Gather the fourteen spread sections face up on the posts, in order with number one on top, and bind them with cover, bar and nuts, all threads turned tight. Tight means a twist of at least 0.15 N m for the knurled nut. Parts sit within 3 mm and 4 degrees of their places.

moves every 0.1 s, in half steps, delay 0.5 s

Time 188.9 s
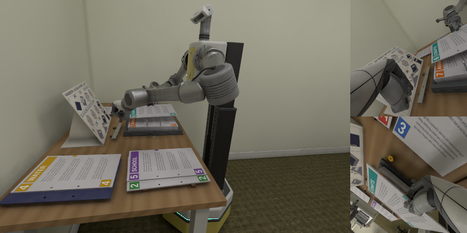C518 R461577552520493402494600492000t519551632i525566634m506565633r489547560e503544673 L432574458474593527564537433000t522453587i519448635m506453580r489457572e532513383

Rt503531481
Rt503531481
R505494491499500502500t503531481
R509488472499502504500t503531481
R512484459499502504500t503531481
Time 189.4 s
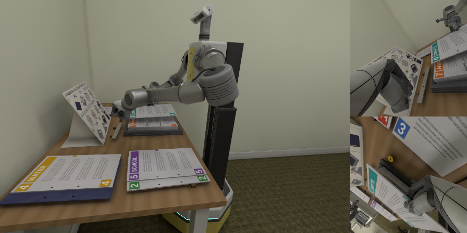C518 R461577552520493402494600492000t519551632i525566634m506565633r489547560e503544673 L432574458474593527564537433000t522453587i519448635m506453580r489457572e532514383

R514484453501502506500t502531481
R513486454t502531481
R510494462t502531481
R508500471t502531481
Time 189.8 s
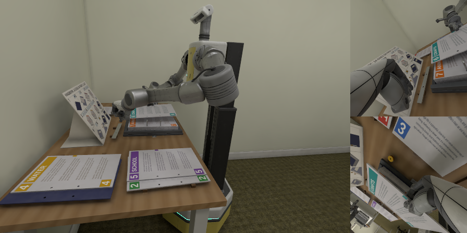C518 R461577552520493402494599492000t519551632i525566634m506565633r489547560e503544673 L432574458474593527564537433000t522453587i519448635m506453580r489457572e532514383

R507504478t502531481
R505510484t502531481
R503518492t502531481
R503516500499500502500t502531481
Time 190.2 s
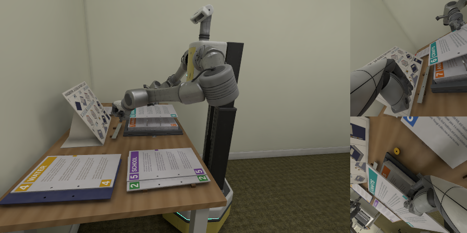C518 R463574543519495402490599493000t519551632i525566634m506565633r489547560e497547669 L432574458474593527564537433000t522453587i519448635m506453580r489457572e532514383

Rt502531481
Rt502531481
Rt502531481
Rt502531481
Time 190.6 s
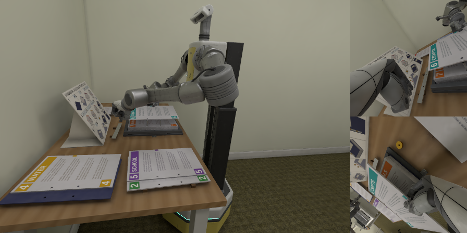C518 R464575536519495402490599493000t519551632i525566634m506565633r489547560e494550666 L432574458474593527564537433000t522453587i519448635m506453580r489457572e532514383

Rt502531481
Rt502531481
Rt502531481
Rt502531481
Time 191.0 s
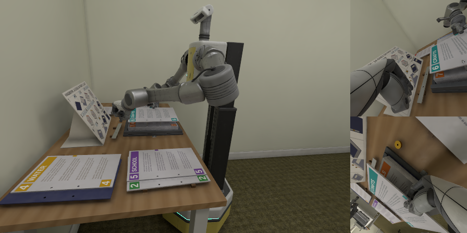C518 R465578536519495402490599493000t519551632i525566634m506565633r489547560e495551665 L432574458474593527564537433000t522453587i519448635m506453580r489457572e532514383

Rt502531481m500487494
Rt502530481
R502502501504500498500t501530481
R500508500511502496500t501530481
R500514500518502494500t501530481
R498516499521500493500t501530482
R498514499525500494500t500516492i499491497m499493497
R498512499526500495500t500499500i500499500m500499500
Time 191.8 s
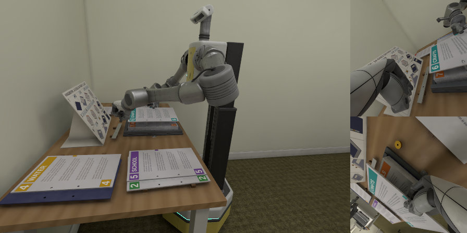C518 R465578536519495402490599493000t519551632i525566634m507565633r489547560e495551665 L432574458474593527564537433000t522453587i519448635m506453580r489457572e532514383

R500506500527500498500i500501500m500501500
R500502503526500502500
R500498503525500504500t500501500i500502500m500502500
R502496501525500504500i500502500m500502500
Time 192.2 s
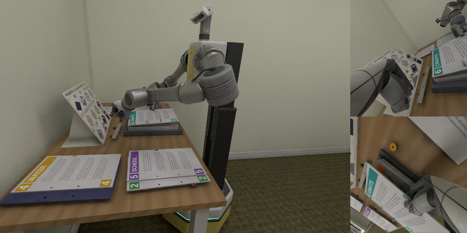C518 R464581536518506402494600505000t519552631i525567634m507565633r489547560e489549664 L432574458474593527564537433000t522453587i519448635m506453580r489457572e532514383

R502496501526500505500t499496499i500505500m500505499
R502498501526498505500t498488501i500506501m500507500r500498505
R502498501526498502500t497485502i501505501m500508501r500497507
R500500503528500504500t498488502i501502501m500509502r500497507
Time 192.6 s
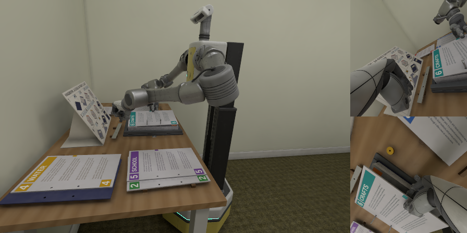C518 R464583536518527405495596526002t518548632i525567634m507566634r489547560e479547660 L432574458474593527564537433000t522453587i519448635m506453580r489457572e532514383

R500502503526500505500t499493501i501500500m500507502r500499505
R500502503526500505500i500499500m500504501r500500504
R502502504523500503500i500498500
R501502506520498503500
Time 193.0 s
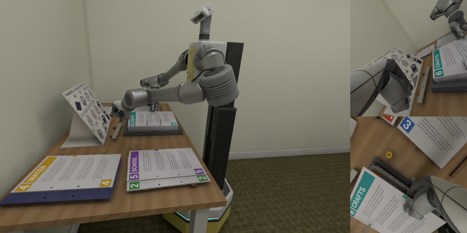C518 R464584536517545412492589544014t517541632i525573635m507570633r489545563e470544653 L432574458474593527564537433000t522453587i519448635m506453580r489457572e532514383

R500502510516498502500m500502501
R500502513513500503500
R499492514513500503500m500501501
R499478514513500503500m500499500
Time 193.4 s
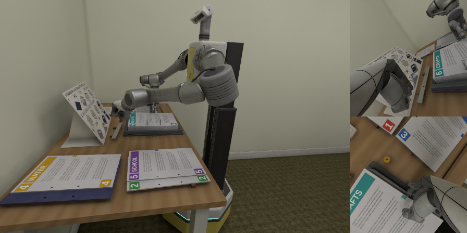C518 R463585537515562423489579561028t515532634i526575636m507577635r489544570e460543645 L432574458474593527564537433000t522453587i519448635m506453580r489457572e532514383

R497460513510500503500m500496500
R495440509507500501500i500499499m500495499
R490434503i500498500m500495500e461446488
R481446495500500500500i500498500e465444493
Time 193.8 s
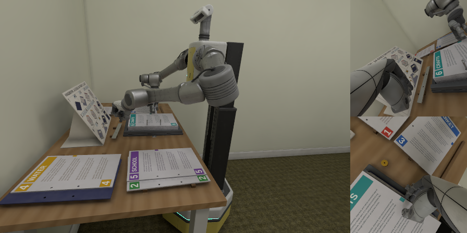C518 R463586540514571431488571570028t515532634i526574636m507578636r489544571e455541639 L432574458474593527564537433000t522453587i519448635m506453580r489457572e532514383

R479464494i500498500m500497500e478464498
R491484498498500499500
R499494502
hold
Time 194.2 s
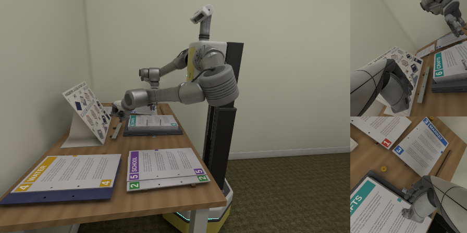C518 R462576542513576436487565575025t515532634i526572635m507574635r489544571e450536637 L432574458474593527564537433000t522453587i519448635m506453580r489457572e532514383

hold
hold
hold
hold
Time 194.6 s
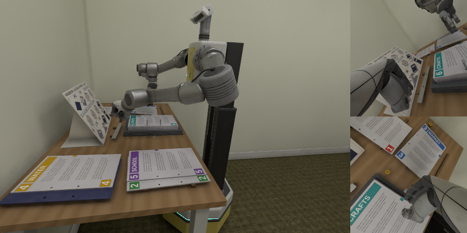C518 R458570541513575436487566574023t515532634i526570635m507570635r489544571e445528635 L432574458474593527564537433000t522453587i519448635m506453580r489457572e532514383

B498501504
B490506513
B479512526
B468517538
B458521549
B451524558
B446526565
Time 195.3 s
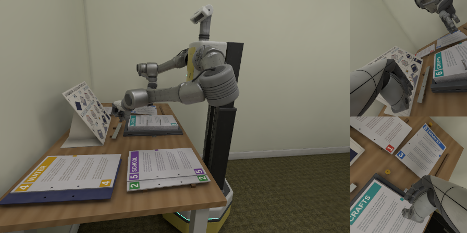C518 R458570541513575435487566574023t515532634i526570635m507570635r489544571e445527635 L432574457474593527564537433000t522453587i519448635m506453580r489457572e534514383

B443528568
B443528569
B445527566
B450524560
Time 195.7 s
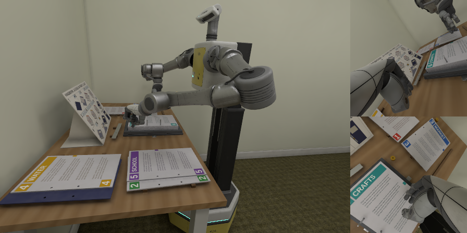C518 R473570525520575437479566572023t515532634i526570635m507570635r489544571e449528617 L456574439472593524571537441000t522453587i519448635m506453580r489457572e565513377

B458521552
B467517541
B477513528
B488507515
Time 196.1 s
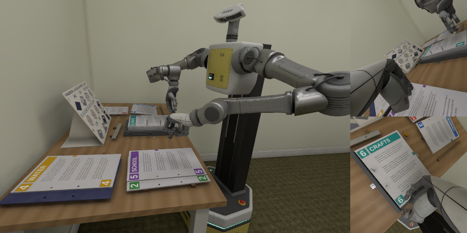C518 R503570501532575443465566567023t515532634i526570635m507570635r489544571e461528587 L504574414467593518582537456000t522453587i519448635m506453580r489457572e622514374

hold
hold
hold
hold
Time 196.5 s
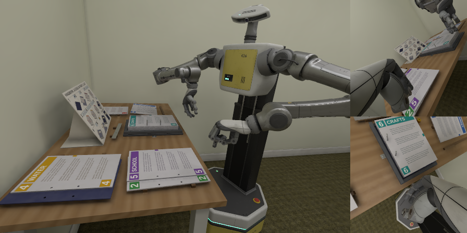C518 R529570487541575449455566560023t515532634i526570635m507570635r489544571e474527565 L544574401464593512588538470000t522453587i519448635m506453580r489457572e667514381

R503498500 L502496501
R485502481502508501500 L481494495500498500500
R464506459503514502500 L457494490500496500500
R447508438505520504500 L438494482500496500500
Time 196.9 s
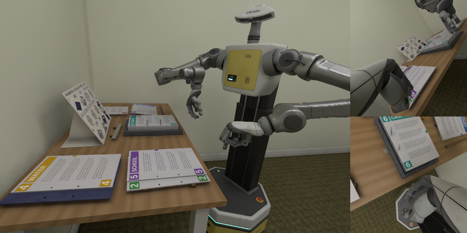C518 R533570485543575450453566559023t515532634i526570635m507570635r489544571e477527562 L550574399464593511589537472000t522453587i519448635m506453580r489457572e674514382

R437510428505524504500 L426494478500494500500
R432510424504524505500 L419496480499494502500
R432510424504524505500 L415500482499494502500
R432510424505522504500 L415506485499494502500
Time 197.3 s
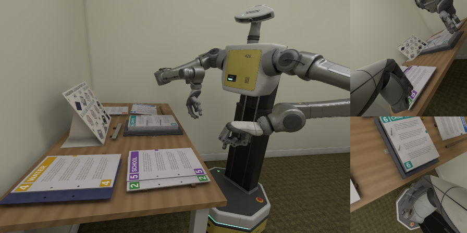C518 R533570484542575450454566559023t515532634i526570635m507570635r489544571e477527560 L550574399464593511589537472000t522453587i519448635m506453580r489457572e673515382

R431514423503522502500 L417512486497492500500
R431520423502522504500 L419522487497492500500
R434524426502520504500 L423534491499494502500
R437536431502518504500 L438548495499496502500
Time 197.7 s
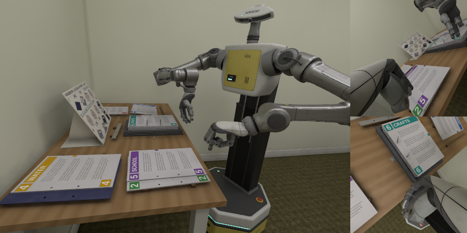C518 R518573468531579447463562570023t515532634i526570635m507570635r489544571e477526551 L533574394464593510590537476000t522453587i519448635m506453580r489457572e660524380

R446546440502516504500e527514445 L454556497499496502500
R462550460500512503500 L470554499
R479548481500508503500 L486542502497498500500
R492530494 L498524503
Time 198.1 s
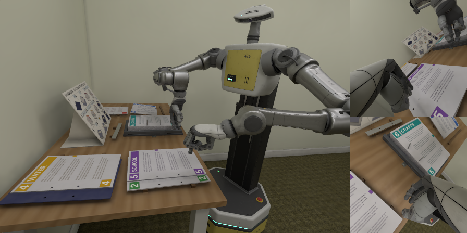C518 R503576450521581446474558577023t515532634i526570635m507570635r489544571e479524538 L514577390464593508591537480000t522453587i519448635m506453580r489457572e643534381

hold
R500498503
hold
hold
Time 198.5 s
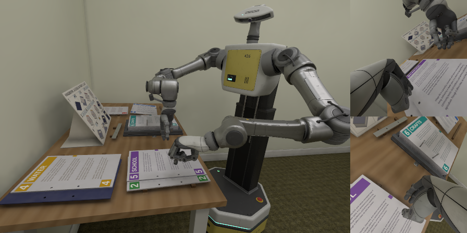C518 R491586437514583446483556581023t515532634i526570635m507570635r489544571e484526527 L503588389463593508591538482000t522453587i519448635m506453580r489457572e631541384

hold
hold
R500514500 L499506502
R500532500 L499514502
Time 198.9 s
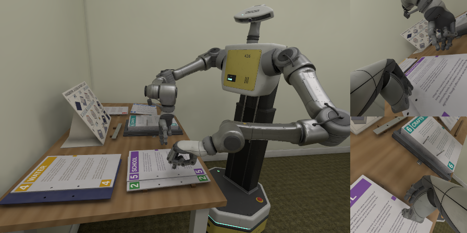C518 R490590436513583446484555582023t515532634i526570635m507570635r489544571e485527526 L503592389463593507591537482000t522453587i519448635m506453580r489457572e630543386

R498538499 L499518502
R498534499 L500518503
R501522493 L500516503
R505508487497500500500 L500514503
R504498488494500501500
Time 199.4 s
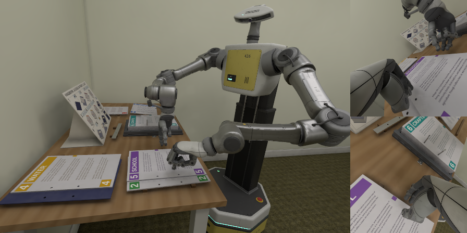C518 R490592435513583446484556582023t515532634i526570635m507570635r489544571e485528525 L502593389463593507591537482000t522453587i519448635m506453580r489457572e630543386

R502494491491500498500m500501500 L502508504
R500490497487500497500
R500488500482500496500
R500486503481500495500
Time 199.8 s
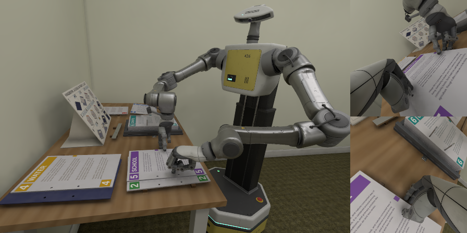C518 R489599434513583446484556581022t515532634i526570635m507570635r489544571e487531524 L502597389463593507591538482000t522453587i519449634m506453580r489457572e629545387

R499486502478500496500i499498500
R500490500478500496500i499497500m500498499
R501490498480500497500
R502492497482500496500i500496499m500497499
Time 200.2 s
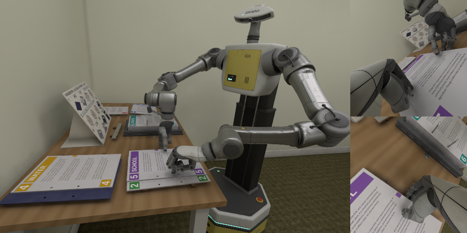C518 R490598432514579440484562577024t515532634i526572635m507572636r489544571e487531525 L502597389463592507591538482000t522453587i519448635m506453580r489457572e629545387

R502492494482500496500t500501500i500497499m500499499
R501492493485500496500t501504500i500498499m500499500
R501490493487500497500i500499500m499500500 L501508506
R502488497487500497500t501503500i500499500m499500500 L502488504
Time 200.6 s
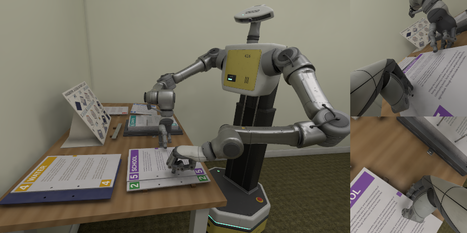C518 R490595431516568428486573567024t515532634i525572636m507572635r489544571e485534533 L502596388462592507591538482000t522453587i519448635m506453580r489457572e630545387

R503486500487500497500t500503501i500499500m500499500 L505462504
R500484503487500497500m501500500 L520432498
R502482504487500497500t501504500 L543418490
R503484502487500497500t501506500 L568428484500502500500
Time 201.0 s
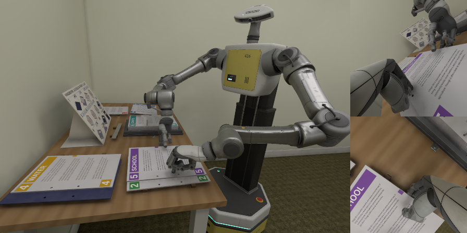C518 R490593429517559421488581558022t516534634i526572635m507572635r489544571e485537538 L502596388462592507591538482000t522453587i519448635m506453580r489457572e630544387

R503486500487500497500t501506500 L586444478500504500500
R502486501487500497500t501505500 L595462475503506500500
R500488503487500497500t500501499i500498499m500499499 L601472475503506500500
R500488503487500497500t501510496i499493498m499494498r500500499 L605480476
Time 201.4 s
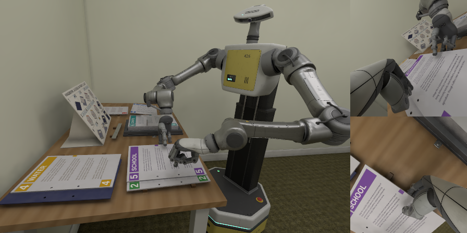C518 R490590428518551416490586550019t516537635i526572636m507572636r489544571e485539542 L505587388463593507591537482000t522453587i519448635m506453580r489457572e632542385

R500486503486500499500t502523489i498486496m499487495r500500497 L606484478500504500500
R502486501486500499500t504534481i497481493m499482492r500500497 L606490478501506498500
R500488500487500497500t504530481i497482493m499484492r500500497 L606492478501506498500
R500486500487500497500t503529482r500500497 L607496480
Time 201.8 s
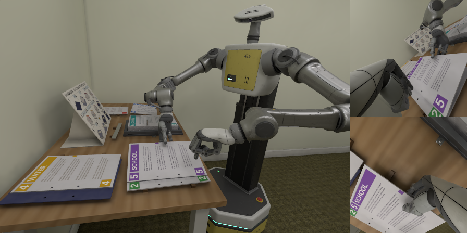C518 R491587428519542411492591541012t517544635i526572636m507572636r489544571e485541546 L524576382463593508590538480000t522453587i519448635m506453580r489457572e649528379

R502486501487500497500t503529482m499485493r500500497 L608498482501504498500
R502486501487500497500t503529482i498482493r500500497e511518511 L606500484501506498500
R500482503487500497500t503529482r500501497e510518510 L601502485501506498500
R498470509490500497500t503529482m500486494r500501497 L585504488501506498500
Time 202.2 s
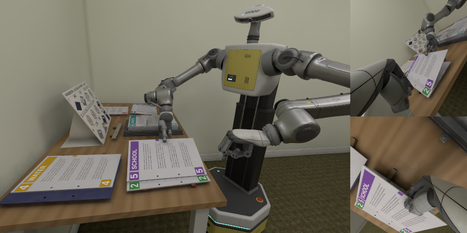C518 R491584427520533408493594532000t519552631i525566634m507567633r489544568e486544550 L546573377463592509590538477000t522453587i519448635m506453580r489457572e667510379

R495456516491500498500t503530482r500501497 L563502491
R488446539491500498500t503530481m500487494r500501498 L536500495
R482444562493500499500t503530481 L513500500
R476454583493500499500t503530481r500502499
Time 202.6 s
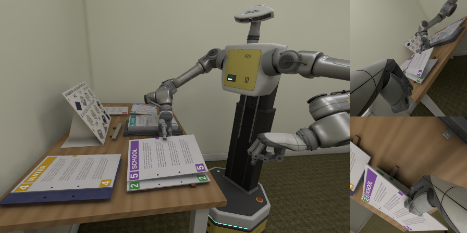C518 R491581427520524405495597523000t519552631i525567634m506566633r489544564e488546553 L569573372463592510589538475000t522453587i519448635m506453580r489457572e683503385

R473466596490500500500t503530481
R473476603490500500500t503530481
R472482605490498500500t503530481
R472488605490498500500t502530481
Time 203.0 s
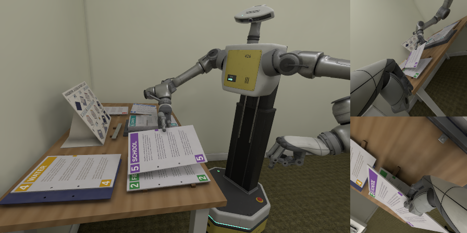C518 R489572433520518404496598518000t519552631i525567634m506565633r489545561e486546559 L580574370464593511589538473000t522453587i519448635m506453580r489457572e692502390

R473492606489500501500t502530481
R475496607487498500500t502530481
R475498607488498499500t502530481
R475500607490500500500t502530481
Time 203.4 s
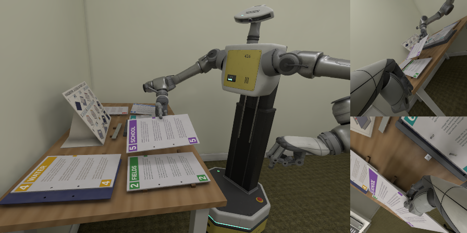C518 R483565453519513403496599513000t519551631i525567634m506565633r489547560e485542580 L580574371464593511589538473000t522453587i519448635m506453580r489457572e692502390

R476502606489500501500t502530481e557500583
R477504604489498501500t502530481e562504574
R479506605490498500500t502530481m500488495e563502569
R479506605490500500500t502530481
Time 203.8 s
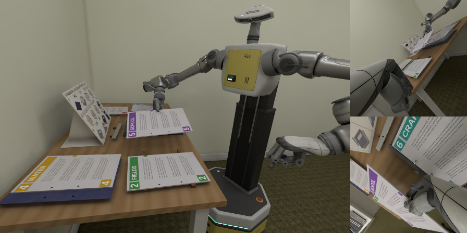C518 R477563476520507402495600506000t519551631i525567634m506565633r489547560e492540603 L580574370464593511589538473000t522453587i519448635m506453580r489457572e692502390

R480508604490500500500t502530481
R479510605492500501500t502530481
R480510604492500501500t502530481
R482514605t501530481
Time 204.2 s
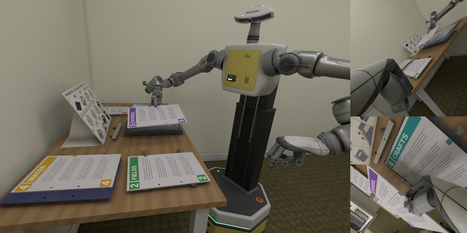C518 R473563496521502402495600501000t519551631i525567634m506565633r489547560e503538622 L580574371464593511589538473000t522453587i519448635m506453580r489457572e692502390

R482518605494500501500t501530481
R480524601496500502500t501530481
R481530592498502503500t501530481
R489536570499502502500t501530481
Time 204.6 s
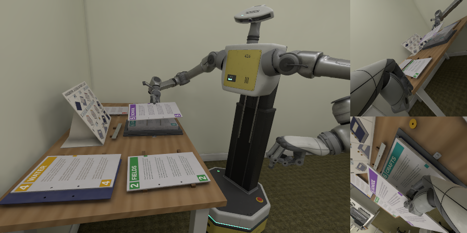C518 R467565522521497402494600495000t519551631i525567634m506565633r489547560e516536635 L580574371464593511589538473000t522453587i519448635m506453580r489457572e692502390

R494538543t501530481
R498524519500500500500t501530481
R501508506t501530481
Rt501530481
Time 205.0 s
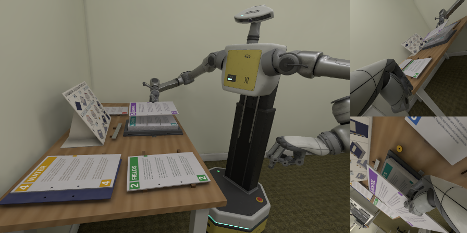C518 R463570544521495402493599493000t519551631i525567634m506565633r489547560e526535642 L580574371464593511589538473000t522453587i519448635m506453580r489457572e691502390

Rt501530481
Rt501530481
Rt501530481
Rt501530481
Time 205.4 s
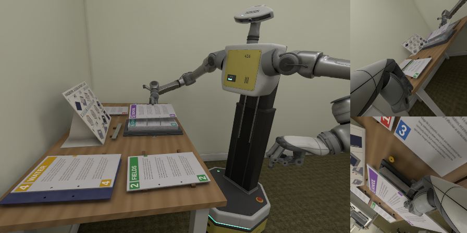C518 R461576553520495402492599494000t519551631i525567634m506565633r489547560e530537643 L580574371464593511589537473000t522453587i519448635m506453580r489457572e691502390

Rt500530481
Rt500530481
Rt500530481
R502498497t500530481
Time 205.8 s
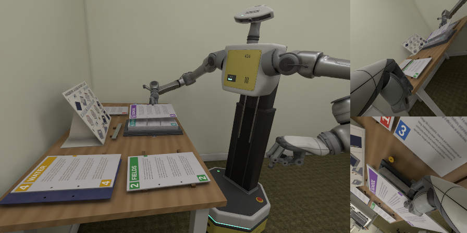C518 R461576553520495402492599494000t519551631i525567634m506565633r489547560e530537643 L580574371464593511589537473000t522453587i519448635m506453580r489457572e691502390

R505492481497500500500t500530481
R508486463496502502500t500530481
R511484453t500530481
R511484453498500503500t500530481
R511490460t500530481
R507496468497500500500t500530481
R507502475t500530481
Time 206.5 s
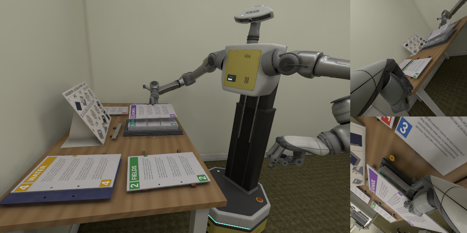C518 R462575550520495402492599493000t519551631i525567634m506565633r489547560e530537643 L580574371464593511589537473000t522453587i519448635m506453580r489457572e691502390

R506508479t500530481
R504514488t500530481m500489495
R502516497t500530481
R502512501t499530481
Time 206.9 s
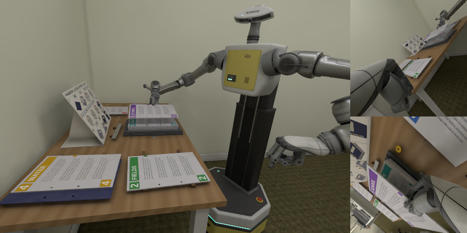C518 R464573540520494402490599492000t519551631i525567634m506565633r489547560e528538641 L580574371464593511589537473000t522453587i519448635m506453580r489457572e691502390

Rt499530482
Rt499530482
Rt499530482
Rt499530482
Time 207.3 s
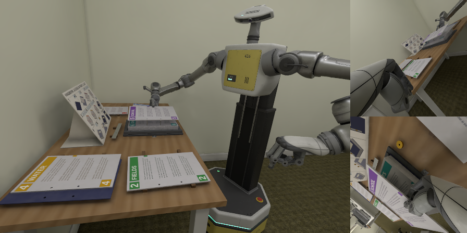C518 R464575536520494402490599492000t519551631i525567634m506565633r489547560e527541639 L580574371464593511589537473000t522453587i519448635m506453580r489457572e691502390

Rt499530482
Rt499530482
Rt499530482
Rt499530482
Rt499530482
Rt499530482
R505492504t499530482
R506490505t499530482
R505498504t499530482
R502506501499500502500t499530481
Rt499530481
Rt498530482
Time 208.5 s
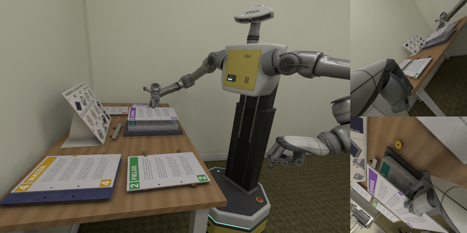C518 R464577536520493402490599491000t519551631i525567634m506565633r489547560e527542639 L580574371464593511589537473000t522453587i519448635m506453580r489457572e691502390

Rt498530482
Rt498530482
Rt498530482
Rt498530482
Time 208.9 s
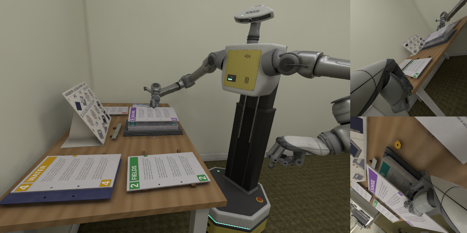C518 R465577537520494402490599492000t519551631i525567634m506565633r489547560e528542639 L580574371464593511589538473000t522453587i519448635m506453580r489457572e691502390

Rt498530482
Rt498530482
Rt498530482
Rt498530482
R502498501500500500500t498530482m500489496
R500504500507500498500t498530482
R500508500514500495500t498530482
R497510500521500493500t498530482m499489495
R497512500523500493500t498523487i499486495m499492496
R498510499524500496500t499508497i500495499m500497499
R498508499525500497500t500499500i499500500m501500500
R499504502526500500500i499501500m500501500
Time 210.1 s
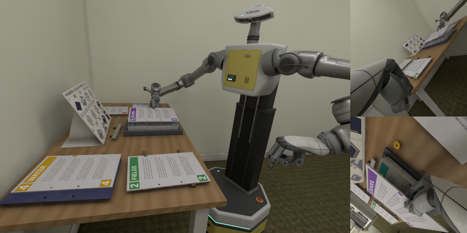C518 R465578537519497402491600496000t519551631i525566634m507565633r489547560e527541639 L580574371464593511589538473000t522453587i519448635m506453580r489457572e691502390

R500500503526500502500t500500499i500502500
R500498503525500504500t500500499i500502500m500502500
R499496502525500504500t500498500i500503500m500504500
R502496501526500505500t498491501i500505500m500507500r500498503
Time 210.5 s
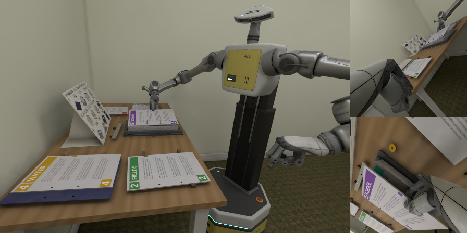C518 R464581536520514403495599513000t519550632i525566634m507565634r489547560e520533639 L580574371464593511589537473000t522453587i519448635m506453580r489457572e691502390

R502496501526500505500t497486502i501505501m500508501r500497507
R500498503526500505500t498487502m500508501r500497507
R499502504525500504500i501501501m500507502r500499506
R500502503525498504500t499496501i500499500m500504501r500500504
